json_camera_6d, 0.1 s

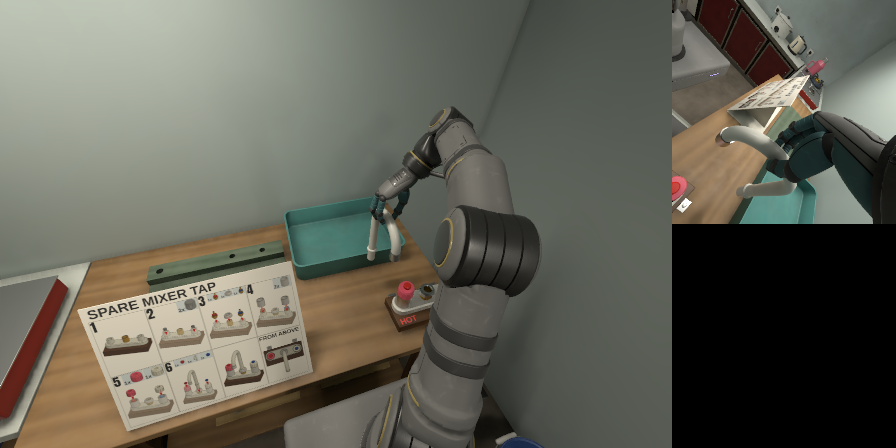R 117 -16 634, -1 72 69, -96 19 -21, 15, tips 14 25 104, 21 53 105, 6 53 105. Base. Camera 761, 0 -73 -68
{"arm": {"position": [0.117, -0.016, 0.634], "rotation": [0.279, 0.664, -0.694, -0.960, 0.186, -0.207], "gripper": 0.015, "thumb": [0.014, 0.025, 0.104], "index": [0.021, 0.053, 0.105], "middle": [0.006, 0.053, 0.105]}, "base": [0.000, 0.000, 0.000]}

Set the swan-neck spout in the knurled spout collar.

{"arm": {"position": [0.170, -0.004, 0.630], "rotation": [0.279, 0.658, -0.699, -0.960, 0.185, -0.209], "gripper": 0.001, "thumb": [0.016, 0.046, 0.097], "index": [0.019, 0.043, 0.101], "middle": [0.005, 0.043, 0.100]}, "base": [0.000, 0.000, 0.000]}
